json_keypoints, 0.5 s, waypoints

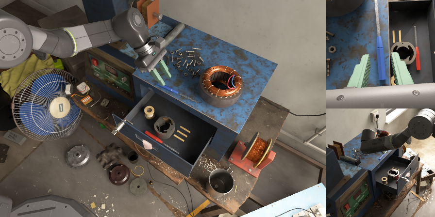R 480 -632 721, -38 -43 -82, -75 66 0, 33. Camera -27 -533 1340, 52 -10 -85, -18 -98 0
{"arm": {"points": [526.3, -580.5, 819.5, 500.3, -649.5, 721.2, 460.6, -614.3, 721.4]}}

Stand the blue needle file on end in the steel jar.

{"arm": {"points": [527.0, -581.9, 780.0, 499.9, -649.9, 681.6, 462.5, -616.6, 681.7]}}
